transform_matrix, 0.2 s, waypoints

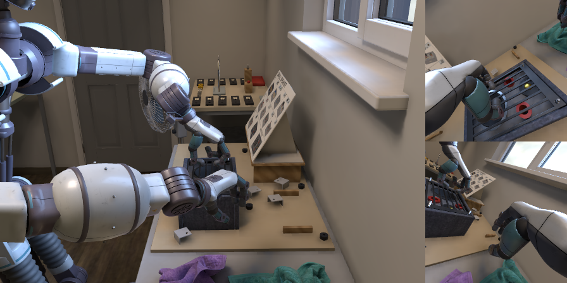R 680 -261 1035, 31 34 -89, 59 66 46, 40, tips 21 27 153, 33 88 155, 9 88 155. L 615 46 1018, -3 -3 -100, -100 1 3, 14, tips 24 -34 134, 26 -83 135, 9 -55 91. Base. Camera 657 -1186 1588, -2 93 -37, 100 1 -3
right matrix: -0.743 0.592 0.311 0.680 0.669 0.660 0.341 -0.261 -0.003 0.462 -0.887 1.035; gripper: 0.040; thumb: 0.021 0.027 0.153; index: 0.033 0.088 0.155; middle: 0.009 0.088 0.155
left matrix: -0.008 -1.000 -0.027 0.615 -0.999 0.009 -0.031 0.046 0.031 0.026 -0.999 1.018; gripper: 0.014; thumb: 0.024 -0.034 0.134; index: 0.026 -0.083 0.135; middle: 0.009 -0.055 0.091
base: 0.000 0.000 0.000

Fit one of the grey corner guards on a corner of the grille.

right matrix: -0.743 0.592 0.312 0.680 0.669 0.660 0.341 -0.261 -0.004 0.462 -0.887 1.036
left matrix: -0.008 -1.000 -0.027 0.615 -0.999 0.009 -0.031 0.046 0.031 0.026 -0.999 1.019; thumb: 0.024 -0.034 0.133; index: 0.025 -0.083 0.135; middle: 0.009 -0.054 0.092
